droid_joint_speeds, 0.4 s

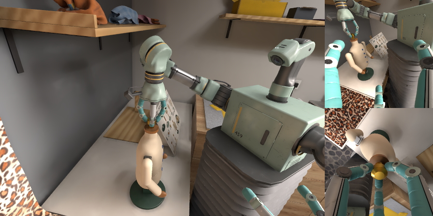R joints 114 38 -83 104 -116 134 -46, 438 -179 407, 0 0 -100, -41 -91 0, 28, tips 0 -21 146, 20 11 146, -19 11 146. L joints 36 56 -12 107 -61 102 -155, 353 215 405, -28 -96 -7, -90 23 37, 142, tips 0 82 147, 71 -41 147, -71 -41 147. Torso joints 324. Base. Camera 670 281 731, -45 -76 -47, -88 47 8

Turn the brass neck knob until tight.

[-0.21, -0.02, 0.29, -0.01, -0.35, 0.35, 1.90, 0.90, 0.000, 0.000, 0.000, 0.000, 0.000, 0.000, 0.000, 0.000, 0.000, -0.01, 0.00, 0.00, 0.00, 0.00, 0.00, -0.01, 0.00, 0.000, 0.000, 0.000, 0.000, 0.000, 0.000, 0.000, 0.000, 0.000, 0.002, 0.000, 0.000, 0.000]
